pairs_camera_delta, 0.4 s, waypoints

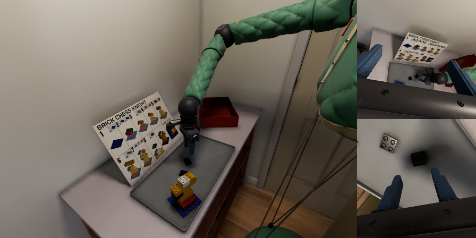R 48 136 799, 3 87 49, -37 -45 82, 49. L -233 -160 226, -30 21 93, 59 -72 36, 110. Camera 1437, -4 -87 -50

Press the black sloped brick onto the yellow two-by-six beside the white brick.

R: position x=+3 y=+22 z=+20 rotation rx=+0.7 ry=+0.9 rz=-0.1 | L: position x=+0 y=+0 z=+0 rotation rx=+0.0 ry=+0.0 rz=+0.1
